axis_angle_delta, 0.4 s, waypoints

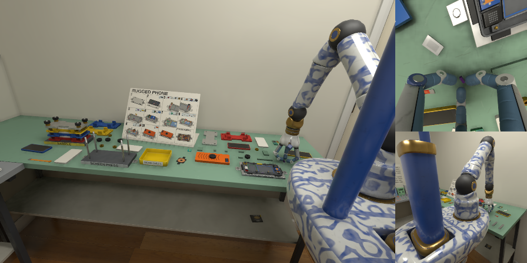R 424 72 9, 0 0 -100, 78 63 0, 18, tips 0 -17 133, 14 9 132, -15 9 132. Base. Camera -434 471 504, 92 4 -40, 7 -100 5

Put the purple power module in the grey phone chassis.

position: 0.0 0.0 -1.2; gripper: 1.7; thumb: 0.0 0.0 0.0; index: 0.0 0.0 0.0; middle: 0.1 0.0 0.0
base: 0.0 0.0 0.0
